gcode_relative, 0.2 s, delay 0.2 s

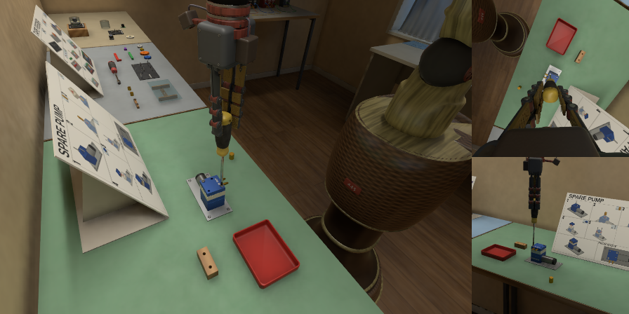R 620 -116 263, 0 0 -100, 90 43 0, 31. Camera 835 240 533, -44 -62 -66, -85 53 6

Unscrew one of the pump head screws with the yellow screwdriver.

G91 G1 X0.5 Y-0.6 Z4.8 A0.1 B0.2 C-5.6 S0.2
